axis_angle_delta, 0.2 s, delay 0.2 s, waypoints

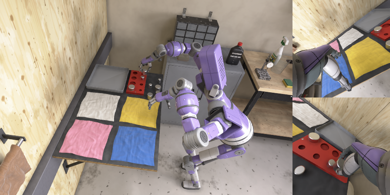R 580 -345 992, 0 0 -100, 100 0 0, 30, tips 15 25 124, 24 70 125, 5 70 125, -10 42 56. L 455 140 1096, 0 0 -100, -100 0 0, 96, tips 15 12 123, 21 -106 124, 4 -106 125, -13 -107 122. Base. Camera 543 1015 1980, 0 -73 -69, -99 -9 9

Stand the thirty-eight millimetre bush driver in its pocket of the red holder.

right position: 5.9 -3.4 0.1; rotation: -0.76 -0.50 0.41 0.3; gripper: 1.5; thumb: 0.2 2.8 -1.0; index: -0.2 -1.5 -0.5; middle: 0.0 -1.5 -0.6; ring: 0.0 0.0 0.0
left position: 0.0 0.0 0.0
base: 0.0 0.1 0.0
